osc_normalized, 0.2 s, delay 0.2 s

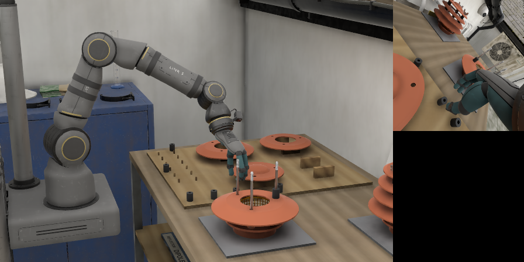R 471 -175 72, 1 0 -100, 18 -98 0, 33, tips 12 16 105, 20 62 106, 6 62 105. Base. Camera -35 -1578 628, 26 92 -28, 96 -28 -1

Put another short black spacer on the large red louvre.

[0.000, 0.000, 0.000, 0.000, 0.000, 0.000, 0.19, 0.000, 0.000, 0.000, 0.000, 0.000, 0.000, 0.000, 0.000, 0.000, 0.000, 0.000, 0.000]
